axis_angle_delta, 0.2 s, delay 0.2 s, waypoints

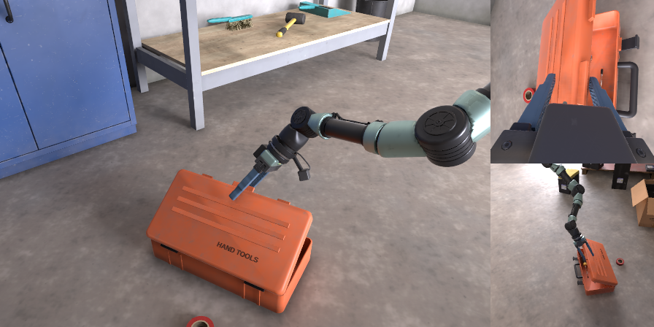R 639 -48 188, 63 18 -76, -35 -81 -47, 52. Camera 562 679 779, 7 -82 -57, -100 -9 0

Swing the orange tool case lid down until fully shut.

position: -1.6 -3.5 -6.3; rotation: 0.98 -0.09 0.18 5.4; gripper: 6.4
